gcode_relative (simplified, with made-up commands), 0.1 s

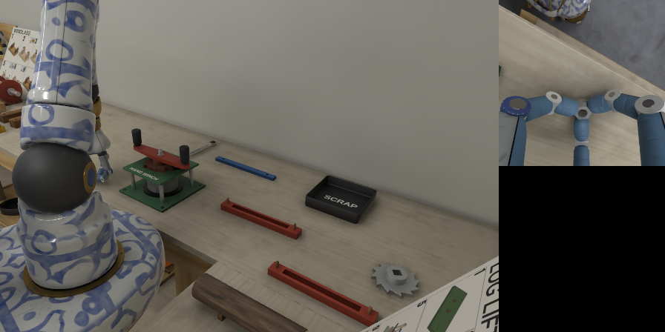R 257 364 4, -1 0 -100, -16 99 0, 15, tips 0 -14 132, 15 8 133, -14 8 133. Base. Camera -86 -556 517, 63 63 -46, 71 -70 3

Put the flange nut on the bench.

G91 G1 X-0.1 Y0.0 Z-1.7 A0.0 B0.0 C0.0 S0.5
